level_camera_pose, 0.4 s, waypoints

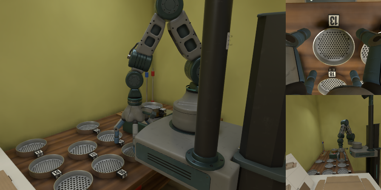R -32 405 774, 0 100 0, -100 0 -4, 138, tips 0 -79 157, 79 0 157, 0 79 158, -79 0 158. Base. Camera 478, 0 26 97, 100 0 0
R492601443500600500400500496138t500500500i500500500m500500500r500500500 B500500500

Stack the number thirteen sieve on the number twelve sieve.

R492613443500600500400500496138t500499500
